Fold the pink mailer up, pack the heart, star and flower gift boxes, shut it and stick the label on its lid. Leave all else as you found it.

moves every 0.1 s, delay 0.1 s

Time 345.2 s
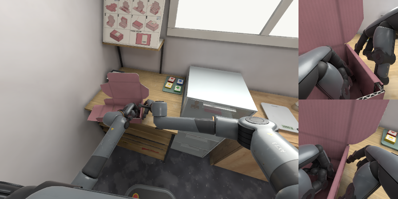C547 R491649362458591504516503599064t516490621i528597625m506544575r487540567e583582290 L481653363555582519497525403000t524457581i523453624m506456575r487460567e430624244

Ri499493502 L508495499
Rt513502501 L510494499
L512492499
L514491500
Rt511501500i500496500 L515490500
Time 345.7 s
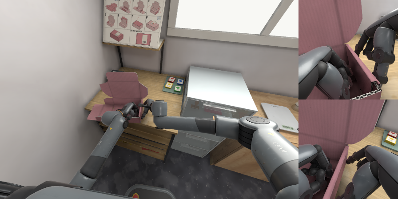C547 R491647363457590505516502599064t519490622i528596626m506544575r487540567e584582290 L481651362555582519497525403000t524457581i524452624m506456575r487460567e430624244

Ri500497500 L515488500
Rt510501500i500498500 L516488500
Rt509501500 L515490500
Rt509501500 Li501490503
L514494499
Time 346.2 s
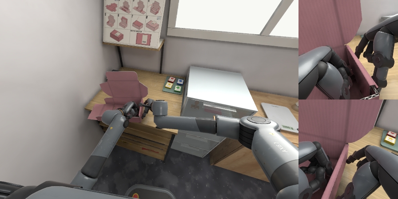C547 R492647363457590505516503599064t519490622i528597626m506544575r487540567e584582290 L481649362554582519497525403000t524457581i524451624m506456575r487460567e431624244

Rt508502500 Li501491502
Li501492502
Li500496501
R485501495t508502501 L516498499i501494502
R484501496 L516501499e499500503
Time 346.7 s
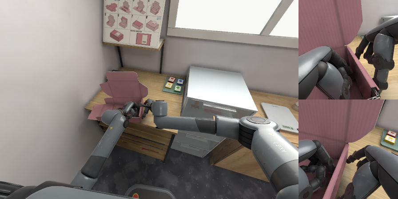C547 R492648362458590505517503599064t518490622i528597626m506544575r487540567e584582290 L481649363555581520497525403000t524456581i524451624m506456575r487460567e431624244

R484500496i500496501 L516504498i501494502e498499503
Rt510502501 L515506498
Rt511501500 L515509498
Rt511500500 L515511497i501494502
Rt512500500 L514512497
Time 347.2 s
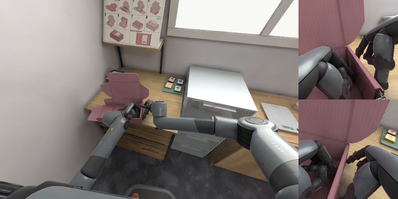C547 R492650362458591504517504598063t515491622i528597626m506544575r487540567e583583290 L482651363556580521498527404000t524456581i523453623m506456575r487460567e429624244

L514514497i501494502
Rt513500500i500497500 L514511497i500495502
hold
Ri500498500 Li500497502
Rt514500500
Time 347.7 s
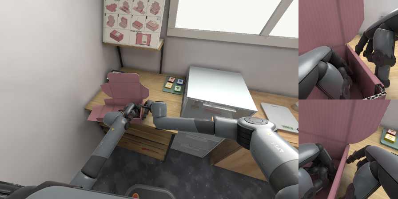C547 R492650362458591504517503598064t515490622i528597625m506544575r487540567e583583290 L482653363555581520497526403000t524456581i523455622m506456575r487460567e429624244

Ri500497501 Li500498501
Rt515500500
Ri500496501 Li500496501
hold
Rt515501500
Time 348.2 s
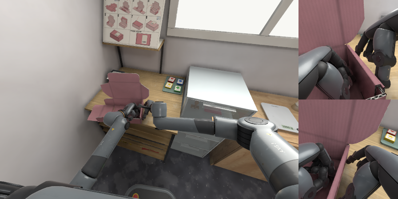C547 R492650362459591504517503598064t516490621i528596626m506544575r487540567e583583290 L482653363555581520497526403000t524456581i523456622m506456575r487460567e429624244

Ri500498500 Li500495502
hold
Rt516501500
Li500496502
Li500497501
Ri500497501 Li500498501
hold
Li500498501
Li500499500
Li500499500
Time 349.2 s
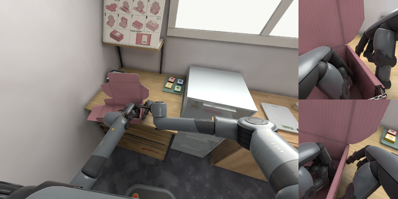C547 R492650362459591504517503599064t517489621i528595626m506544575r487540567e583583290 L482653363555581520497526403000t524456581i523458621m506456575r487460567e429624245

Ri500499500 Li500499500
Li500498501
Ri500501500 Li500499501
Li500502500
Li500501500
Ri500502499 Li500503499
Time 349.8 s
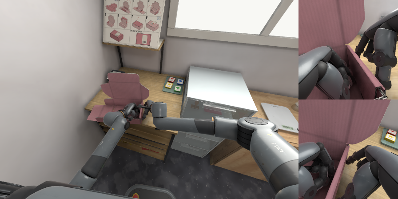C547 R492650362459591504517503599064t518489621i528594627m506544575r487540567e583583290 L482653363555581521497526404000t524456581i523459620m506456575r487460567e429624245

Ri500503499
Rt514502500
Ri500503499
Rt513502500
Ri500503499
hold
Ri500502500
hold
hold
Ri500501500
Rt512502501
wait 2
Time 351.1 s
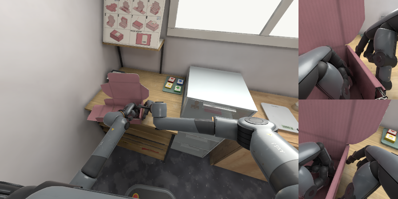C547 R492650362459591504517503598064t518488621i528594626m506544575r487540567e583583290 L482653363555581521497526404000t524456581i523460620m506456575r487460567e429624244

Ri500503499 Li500501499
hold
hold
Li500502499
Rt511502500i500502500
Li500503499
hold
Li500503498
Li500503498
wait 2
